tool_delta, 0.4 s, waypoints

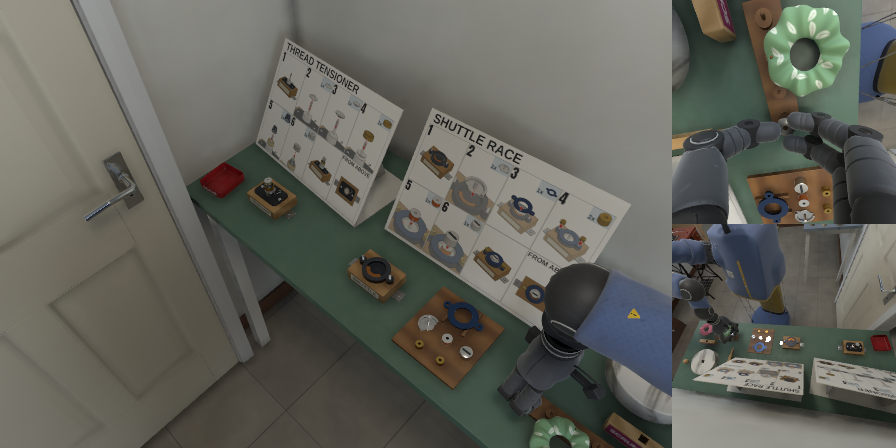R 291 889 359, 1 100 0, -85 0 -52, 4, tips 0 -15 159, 15 13 160, -15 9 160. Base. Camera 930, -5 76 65, 100 6 0

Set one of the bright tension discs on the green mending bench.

R500500457508495479497t500501499i500499499m500498499
